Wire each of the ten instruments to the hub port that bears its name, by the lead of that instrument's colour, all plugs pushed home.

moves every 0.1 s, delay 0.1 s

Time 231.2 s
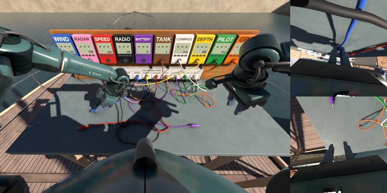C545 R579574309534594502495500600031e623515268 L437601330436573477534500406012e418518307 E500546

L484441520502521489500
L479443525501526489500
L475448530500530489500
L472454533500534490500
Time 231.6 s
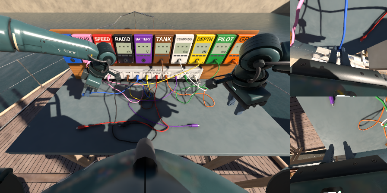C545 R579574309534594502495500600031e623515268 L428575341446584502496500400012e402504295 E500546

L471464535499537493500
L469473536499539496500
L469484536499541500500e473505477
L468492535501542503500e474509478
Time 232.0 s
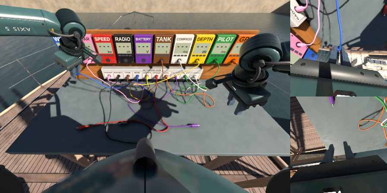C545 R579574309534594502495500600031e623515268 L418563354459588523451501413012e389504284 E500546

L468498532505542505500e472515476
L468503530508542507500e469522472
L469507529512541507500e468533471
L470510529513539506500
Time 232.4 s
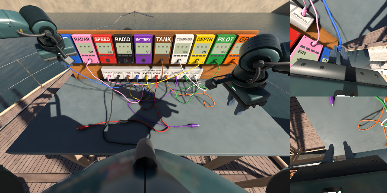C545 R579574309534594502495500600031e623515268 L405563367475583551411500455012e378513274 E500546

L475514530512533504500
L482516530510525502500
L491514524507516501500
L496511517503508500500
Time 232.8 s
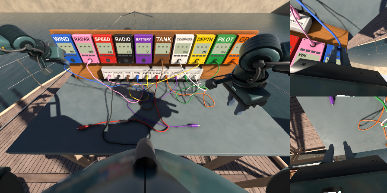C545 R579574309534594502495500600031e623515268 L395568379497572569400500496012e373522270 E500546

L500506509501503500500
hold
hold
hold
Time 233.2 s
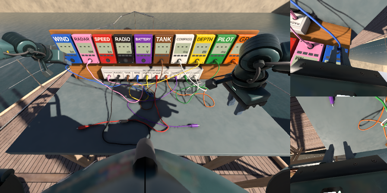C545 R579574309534594502495500600031e623515268 L395571382501571570400500501012e374523272 E500546

hold
L500501503
L501501506
L501501508
L500500507
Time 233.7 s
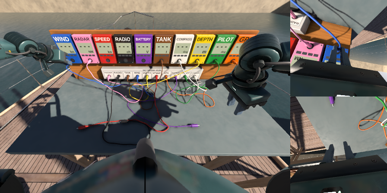C545 R579574309534594502495500600031e623515268 L395571384501571570400500501012e375522273 E500546

L499500507500501500500
L500499508
L500500509
L500499508
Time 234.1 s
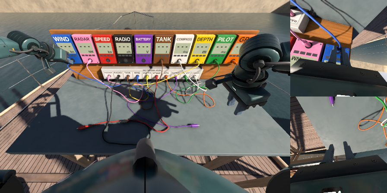C545 R579574309534594502495500600031e623515268 L395571387501571570400500502012e377522276 E500546

L500499507
hold
hold
L500499507
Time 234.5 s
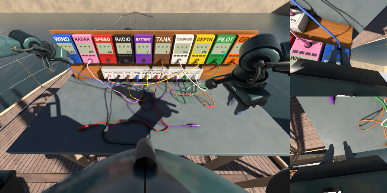C545 R579574309534594502495499600031e623515269 L395571388501572569400500502012e377522277 E500546

L500499510
L500498512
L500498513
hold
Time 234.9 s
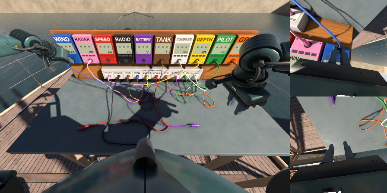C545 R579574309534594502495499600031e623515269 L395571390501573569400500502012e378522279 E500546

hold
hold
L501498505
L501499502503500500519
hold
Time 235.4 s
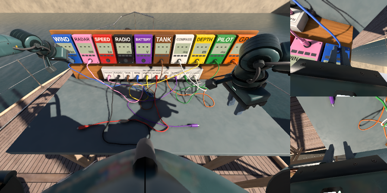C545 R579574309534594502495500600031e623515268 L395571389501572569400500501012e378522278 E500546

L501499502
hold
L501499502501500500500
hold
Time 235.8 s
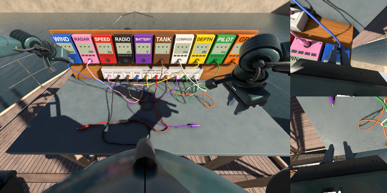C545 R579574309534594502495500600031e623515268 L395571389501572570400500501017e378522278 E500546

hold
hold
R498501500 L500499499
R492505500 L500492496
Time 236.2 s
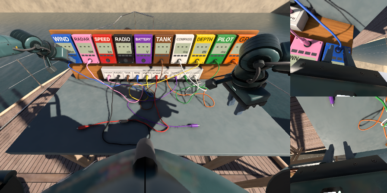C545 R579574309534594502495500600031e623515268 L395571389501571570400500501031e378522278 E500546

R482510500500501500500 L500483490499498500500
R467518500500502499500 L503474478496492500500
R455524499500502498500e464488546 L508470467492485499500e497480487
R453527499500502498500e459491548 L514476460486477497500e504476495
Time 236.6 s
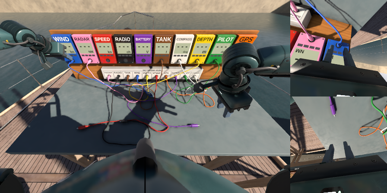C545 R567581309536593501497500600031e614511281 L397561381494575566400500491031e376518273 E500546

R460526499500502499500e462498540 L518487458481472495500e512475506
R473520499500502500500 L521495458480469494500
R484513500500501500500 L522498458482467492500
R493506500 L523499455485466491500
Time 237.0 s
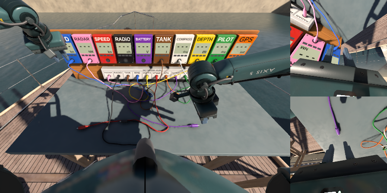C545 R555589309538593500500500600031e602511293 L404557364479590539413501450031e381509276 E500546

L523501453488465491500
R500500500 L522504451491465492500
L522509450494466493500e499494494
L521516450496466495500e497497493
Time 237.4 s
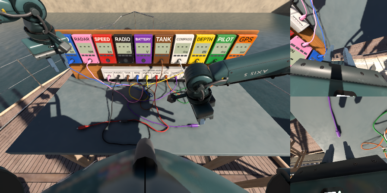C545 R554590309537593500500500600031e602512294 L413559344476596516447501415031e381506275 E500546

L521523450498467497500e496500493
L521531451499469499500e496503496
L520537452499471500500
L519541455499472502500
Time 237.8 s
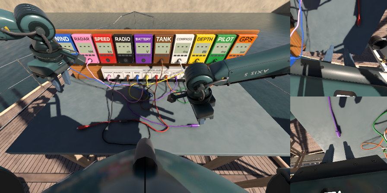C545 R554590309537593500500500600031e602512294 L422570324473596504488500401031e380507273 E500546

L517543459499474504500
L515540465499478505500e505514517
L511535473499482505500
L507526483499488505500
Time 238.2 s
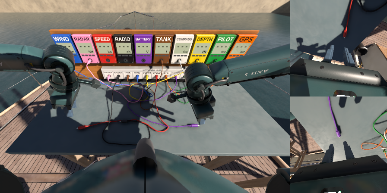C545 R554590309537593500499500600031e602512294 L428586309467594493520500402031e382512279 E500546

L504516492499493504500
L502508497500497502500
hold
hold
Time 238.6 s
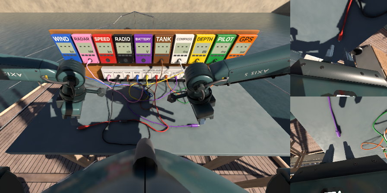C545 R554590309537593500499500600031e602511294 L429591307464593490526500404031e385512283 E500546

L500499500
hold
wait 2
L501510500498500507500
L502520500496500514500
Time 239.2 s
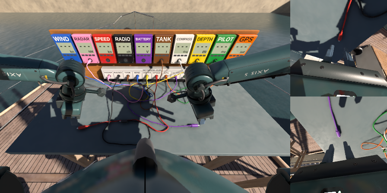C545 R554590309537593500499500600031e602512294 L429592307461592490526500404031e386512285 E500546

L503527501495501519500
L502527501495501519500
L501523500495501517500
L500518500496500513500
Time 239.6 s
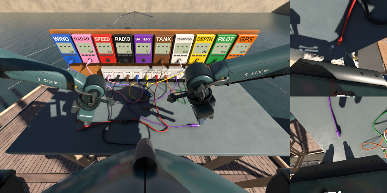C545 R554590309537593500499500600031e602511294 L430601307441579485525500403031e403517300 E500546

L500513500498500509500
L500508500499500505500
hold
L500501500500500501500
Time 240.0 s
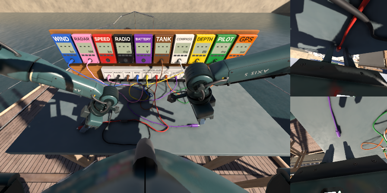C545 R554590309537593500499500600031e602511294 L430606307432571482525500403031e409521304 E500546

hold
L500501500500500500469
hold
hold
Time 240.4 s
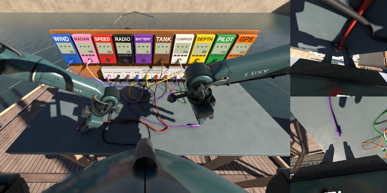C545 R554590309537593500499500600031e602512294 L430606307431570482525500403025e409521305 E500546

hold
hold
hold
hold
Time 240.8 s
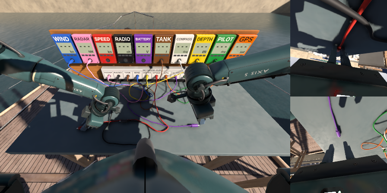C545 R554590309537593500499500600031e602512294 L430606307431571482525500403013e409521305 E500546

hold
hold
L500491501501501498500
L500479503501503497500
L502461510501508494500e488470485
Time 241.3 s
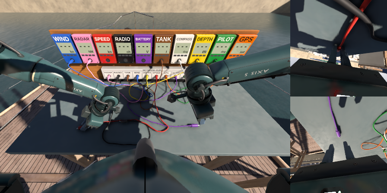C545 R554590309537593500499500600031e602512294 L430604307432572483524500403013e407518303 E500546

L504448518501514492500
L507442528501520490500
L507444535500524489500
L508449542499528490500
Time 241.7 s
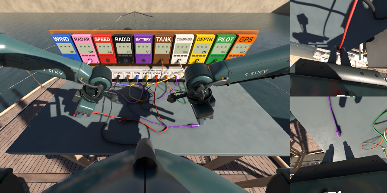C545 R554590309537593500500500600031e602512294 L432583316440580499502500400013e400505293 E500546

L509455546499531491500
L511464550499534493500
L511472552499536496500e497495494
L511483552499539499500e500499499
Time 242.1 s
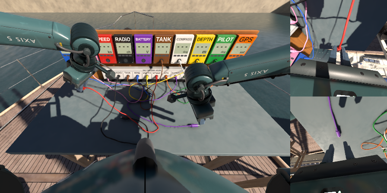C545 R554590309537593500499500600031e602512294 L436566336455587521458500409013e396501288 E500546

L512491551501540502500e500503502
L512499550505540505500
L513503548509540506500
L513507547512540506500
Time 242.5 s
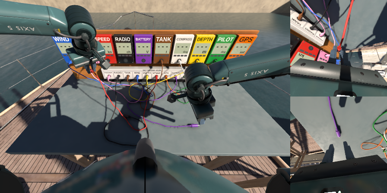C545 R554590309537593500499500600031e602512294 L441563357470584545416500445013e395504289 E500546

L512510546513538505500
L509515543512531503500
L507518538509524502500
L504516528505515501500
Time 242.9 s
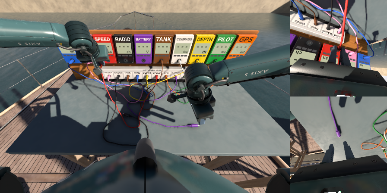C545 R554590309537593500499500600031e602512294 L445567375494574567400500490013e392512290 E500546

L502513518502508500500e503506505
L501508508
hold
hold
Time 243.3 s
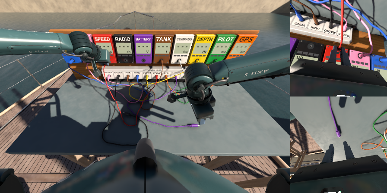C545 R554590309537593500499500600031e602512294 L446571382501571570400500501013e393513292 E500546

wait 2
L500500500
hold
L500501503
L500501506501500500500
L500501508
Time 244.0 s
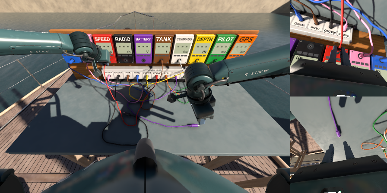C545 R554590309537593500499500600031e602512294 L446571383501571570400500501013e394513292 E500546

L500501508
L500501507
L500500508
L500499509
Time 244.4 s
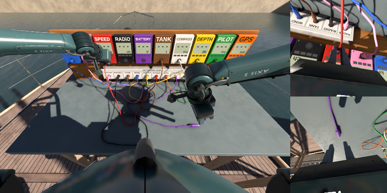C545 R554590309537593500499500600031e602512294 L446571386501571570400500501013e395514294 E500546

L500499508
L500499506
hold
hold
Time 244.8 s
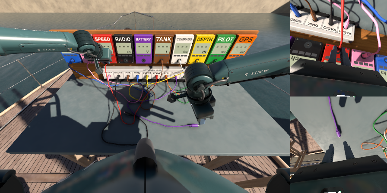C545 R554590309537593500499500600031e602512294 L446571388500572570400500501013e396514295 E500546

L499499507
L499499509
L499498511
L499498512
L499498511
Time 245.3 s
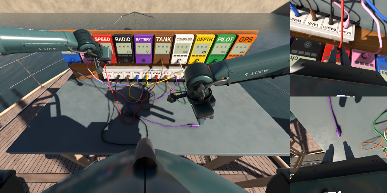C545 R554590309537593500499500600031e602512294 L446571389501572569400500501013e397514296 E500546

hold
hold
R499511504500499492500
R499521505500499485500
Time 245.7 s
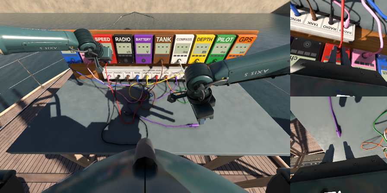C545 R554590309538592501500499600031e599512296 L446571389501573569400500501013e397514296 E500546

R498528505500499481500
R499528504500498481500
R499524502500498483500
R499519502500499486500
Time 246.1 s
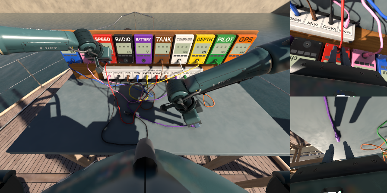C545 R554600311561579502497500600031e581518308 L446571389501573569400500501013e397514296 E500546

R500513501500500491500 L499499506
R500509501500500494469 L499499502502500500518
L499499501502500500500
hold
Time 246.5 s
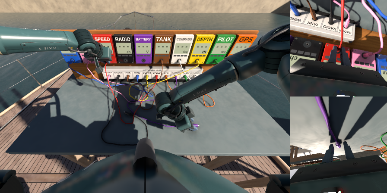C545 R554605311571570502497500600023e574522310 L446571389501572569400500501021e397514295 E500546

hold
hold
L500500500
hold
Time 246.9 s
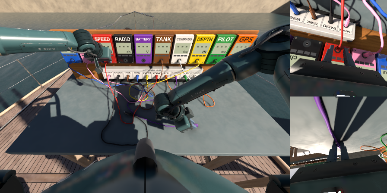C545 R554605311571570502497500600012e574522310 L446571389501571570400500501031e396514295 E500546

hold
R500491501500499501500 L500492496
R498479503500498503500 L500482490499499500500
R493461510500494505500 L500471477496494500500
R487447518500489507500e512463485 L499468464491487499500
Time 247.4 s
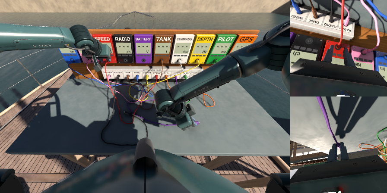C545 R553597312568573505493500600012e577516308 L445564384498573568400500498031e395511293 E500546

R480442527499484508500e509461483 L497475457484480497500
R474444533498481508500 L495487454479474495500
R469450539497478507500 L495496451479470494500e509483497
R466455544498475507500 L495500447482469493500e503486494
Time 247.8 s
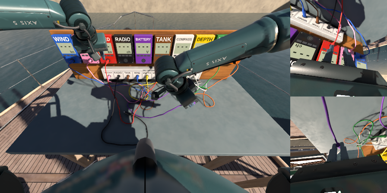C545 R541572327554581521463501593011e580502302 L443557363482589542409501459031e397503290 E500546

R463463546498472506500 L494506442486469493500e495491490
R461471548498470504500 L494513441490469494500e489497488
R459482550499469501500 L494522442493470495500e487501488
R457491550502467499500 L495528444496473497500e487503489
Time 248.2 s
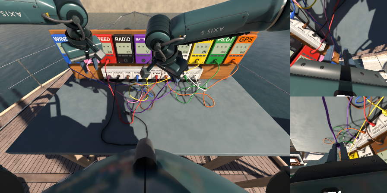C545 R527561345539585536432500573012e574500302 L441562342477594523430501429031e393501285 E500546

R455498548505466497500 L496530452498477499500e489504493
R454503546507465497500 L497529462500482500500e494505498
R455508546510465496500 L498524476500488501500
R458512545512467497500 L499517488500493502500
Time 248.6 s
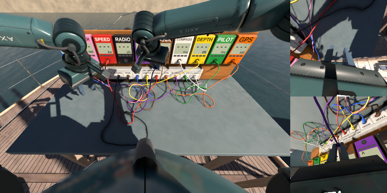C545 R508561364520579558406500533012e565504306 L440573326472595516451500413031e390503284 E500546

R466515542511473498500 L500509495
R476518538508480499500
R486517528505487500500 L500500500500500500500
R494513518502493500500
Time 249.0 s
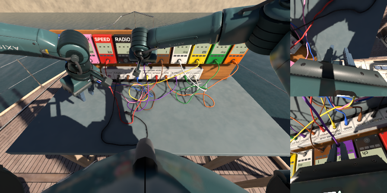C545 R498567380502571571400500504012e561511309 L440575325470594515453500412031e391503284 E500546

R499508508
hold
hold
hold
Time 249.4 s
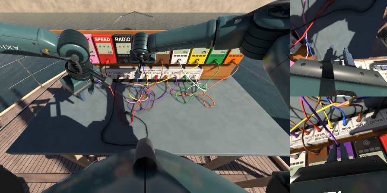C545 R497569382501570571400500501011e561513310 L440575325470594515453500412031e391503285 E500546

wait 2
R500501504501500500500
R500502508
R500503509
R500502508
